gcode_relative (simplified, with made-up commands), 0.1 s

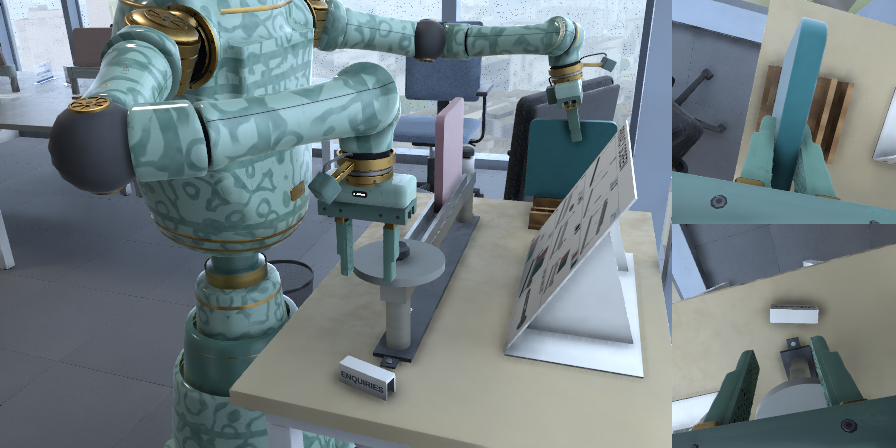R 402 -327 200, -1 0 -100, -100 2 1, 46. L 617 446 185, 24 1 -97, 1 -100 -1, 16. Base. Camera 644 -1009 559, -35 85 -38, 93 37 -4

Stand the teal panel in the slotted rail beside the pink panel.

T2 G91 G1 X-3.8 Y-6.9 Z16.9 A0.0 B0.0 C-2.2 S0.0
